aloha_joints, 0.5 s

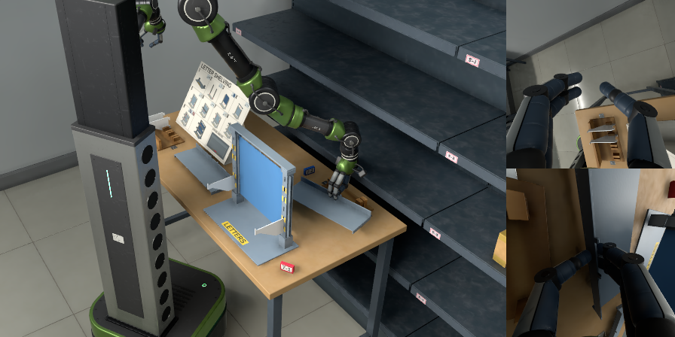R joints 60 26 41 6 -61 135, 280 -637 72, -50 15 -85, -81 26 52, 0, tips 0 -7 143, 12 7 147, -12 8 146. L joints 13 24 85 8 -82 106, 658 403 319, 10 53 -84, 61 -70 -37, 25, tips 0 22 146, 12 -20 146, -12 -20 146. Torso joints 797. Base. Camera -1451 -1155 1421, 74 36 -57, 44 -90 0
[0.220, 0.413, 1.483, 0.148, -1.425, 1.844, 0.19, 0.000, 0.022, 0.146, 0.012, -0.020, 0.146, -0.012, -0.020, 0.146, 1.043, 0.453, 0.722, 0.113, -1.063, 2.351, 0.00, 0.000, -0.007, 0.143, 0.012, 0.007, 0.147, -0.012, 0.008, 0.146, 0.797, 0.000, 0.000, 0.000]

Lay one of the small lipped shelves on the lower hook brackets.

[0.221, 0.412, 1.484, 0.149, -1.425, 1.844, 0.20, 0.000, 0.022, 0.146, 0.012, -0.021, 0.146, -0.012, -0.020, 0.146, 1.076, 0.454, 0.778, 0.101, -1.135, 2.329, 0.00, 0.000, 0.017, 0.129, 0.012, -0.017, 0.134, -0.012, -0.014, 0.134, 0.797, 0.000, 0.000, 0.000]
